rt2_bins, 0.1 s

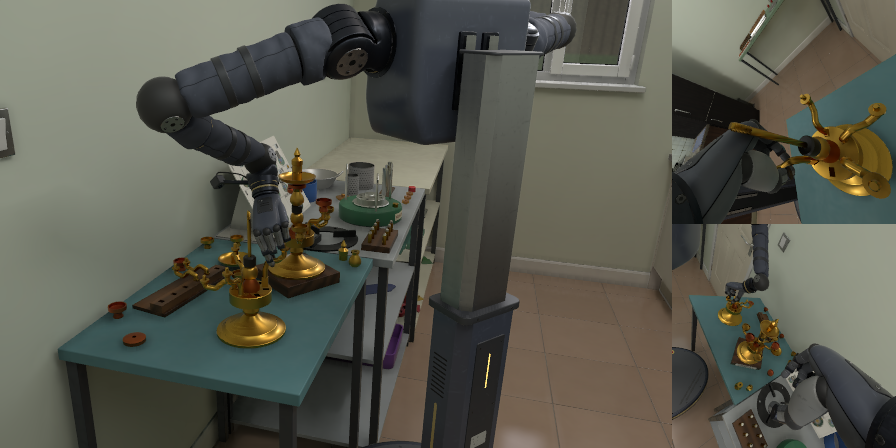R 373 -177 489, 0 0 -100, 28 96 0, 25, tips 15 19 124, 15 74 125, 6 44 74, -10 40 66, -21 40 59. L 193 307 178, -7 -22 -97, 87 -49 5, 0, tips 15 -37 124, 16 -59 125, 6 -45 63, -10 -43 56, -22 -41 51. Base. Camera -824 814 656, 79 -52 -33, -54 -84 3

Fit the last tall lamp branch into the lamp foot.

0 128 128 128 128 128 128 191 128 128 128 128 128 128 128 128 128 128 128 128 128 128 128 128 128 127 128 127 129 255 128 128 128 128 128 128 128 128 128 128 128 128 128 128 128 128 128 128
